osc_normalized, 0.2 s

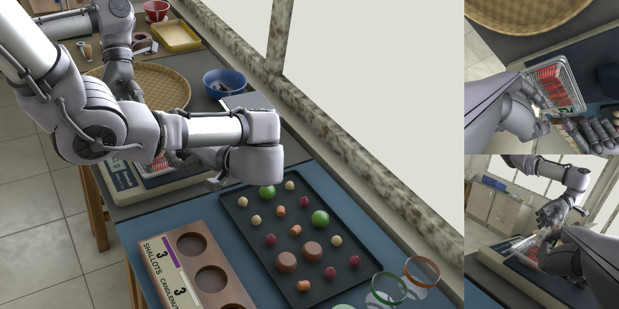R 356 -57 793, -33 39 -86, -15 88 45, 0, tips 33 78 94, 27 113 120, 5 40 64, -11 37 59, -27 36 54. L 318 45 858, 9 -98 -19, 43 -13 89, 7, tips 15 -32 124, 22 -64 126, 5 -43 74, -11 -40 66, -27 -38 59. Base. Camera 101 -697 1432, 39 65 -65, 88 -47 6

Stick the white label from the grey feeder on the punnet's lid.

[0.000, 0.000, 0.000, 0.000, 0.000, 0.000, 1.00, 0.000, 0.000, 0.000, -0.001, -0.006, 0.007, 0.000, 0.000, 0.000, 0.000, 0.000, 0.000, 0.000, 0.000, 0.000, -0.002, 0.022, 0.006, 0.000, 0.000, 0.000, 0.89, 0.000, 0.000, 0.000, -0.001, 0.008, -0.001, 0.000, 0.000, 0.000, 0.000, 0.000, 0.000, 0.000, 0.000, 0.000, 0.000, 0.000, 0.000]
